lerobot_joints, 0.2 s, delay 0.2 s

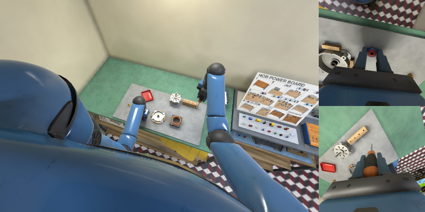R joints -21 36 73 0 -109 -140, 600 -20 241, -1 0 -100, -34 -94 0, 30. L joints 16 -2 89 0 -87 -10, 404 307 26, 0 0 -100, -11 99 0, 29. Torso joints 803. Base. Head 25 60. Camera 90 28 912, 45 21 -87, 43 -90 0
{"right_j1.pos": -20.6, "right_j2.pos": 36.3, "right_j3.pos": 72.6, "right_j4.pos": 0.0, "right_j5.pos": -109.3, "right_j6.pos": -139.7, "right_grip.pos": 32, "left_j1.pos": 15.8, "left_j2.pos": -2.4, "left_j3.pos": 89.4, "left_j4.pos": 0.0, "left_j5.pos": -87.1, "left_j6.pos": -9.7, "left_grip.pos": 31, "t1.pos": 803.2, "forward.pos": 0.0, "left.pos": 0.0, "turn_left.pos": 0.0, "pan.pos": 25.2, "tilt.pos": 60.3}

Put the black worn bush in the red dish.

{"right_j1.pos": -20.6, "right_j2.pos": 36.3, "right_j3.pos": 72.7, "right_j4.pos": 0.0, "right_j5.pos": -109.3, "right_j6.pos": -139.7, "right_grip.pos": 26, "left_j1.pos": 15.8, "left_j2.pos": -2.4, "left_j3.pos": 89.3, "left_j4.pos": 0.0, "left_j5.pos": -87.0, "left_j6.pos": -9.7, "left_grip.pos": 46, "t1.pos": 803.2, "forward.pos": 0.0, "left.pos": 0.1, "turn_left.pos": 0.0, "pan.pos": 25.1, "tilt.pos": 60.3}
